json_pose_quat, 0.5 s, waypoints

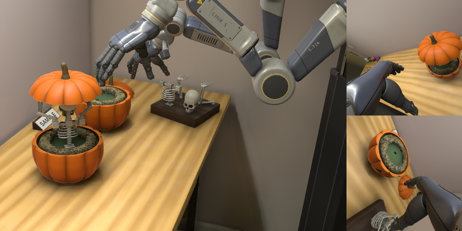R 386 -432 164, -32 -34 -88, 88 -45 -15, 96, tips 15 -12 123, 24 106 124, 6 106 125, -10 40 66, -22 39 60. L 591 24 341, 0 0 -100, -100 0 0, 96, tips 15 12 123, 21 -106 124, 4 -106 125, -13 -107 122, -28 -104 102. Base. Camera 856 1024 737, -33 -84 -43, -94 33 6
{"right": {"position": [0.386, -0.432, 0.164], "rotation": [0.060, 0.819, 0.519, -0.235], "gripper": 0.096, "thumb": [0.015, -0.012, 0.123], "index": [0.024, 0.106, 0.124], "middle": [0.006, 0.106, 0.125], "ring": [-0.010, 0.040, 0.066], "little": [-0.022, 0.039, 0.060]}, "left": {"position": [0.591, 0.024, 0.341], "rotation": [0.000, 0.707, -0.707, -0.001], "gripper": 0.096, "thumb": [0.015, 0.012, 0.123], "index": [0.021, -0.106, 0.124], "middle": [0.004, -0.106, 0.125], "ring": [-0.013, -0.107, 0.122], "little": [-0.028, -0.104, 0.102]}, "base": [0.000, 0.000, 0.000]}

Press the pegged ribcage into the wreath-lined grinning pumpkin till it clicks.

{"right": {"position": [0.334, -0.427, 0.156], "rotation": [0.096, 0.902, 0.300, -0.295], "index": [0.024, 0.105, 0.124], "middle": [0.006, 0.107, 0.125]}}
